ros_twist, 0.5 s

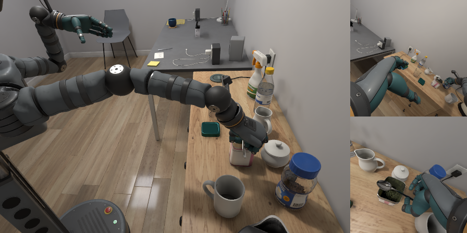R 559 -521 125, 12 20 -97, 63 -77 -8, 13, tips 18 27 106, 17 66 108, 7 44 74, -10 40 66, -21 39 59. L 401 63 382, 16 -86 -49, -99 -15 -6, 96, tips 15 12 123, 21 -106 124, 4 -106 125, -13 -107 122, -28 -104 102. Camera 137 -755 590, 47 64 -61, 77 -63 -7

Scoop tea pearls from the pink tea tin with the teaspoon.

right_twist: {linear: {x: -0.033, y: 0.002, z: 0.069}, angular: {x: 0.64, y: -0.44, z: -0.80}}
right_gripper: {position: 0.013}
right_thumb: {thumb_x: 0.000, thumb_y: 0.000, thumb_z: 0.000}
right_index: {index_x: 0.000, index_y: 0.000, index_z: 0.000}
right_middle: {middle_x: 0.000, middle_y: 0.000, middle_z: 0.000}
right_ring: {ring_x: 0.000, ring_y: 0.000, ring_z: 0.000}
right_little: {little_x: 0.000, little_y: 0.000, little_z: 0.000}
left_twist: {linear: {x: 0.000, y: -0.001, z: 0.000}, angular: {x: 0.00, y: 0.00, z: 0.00}}
left_gripper: {position: 0.096}
left_thumb: {thumb_x: 0.000, thumb_y: 0.000, thumb_z: 0.000}
left_index: {index_x: 0.000, index_y: 0.000, index_z: 0.000}
left_middle: {middle_x: 0.000, middle_y: 0.000, middle_z: 0.000}
left_ring: {ring_x: 0.000, ring_y: 0.000, ring_z: 0.000}
left_little: {little_x: 0.000, little_y: 0.000, little_z: 0.000}
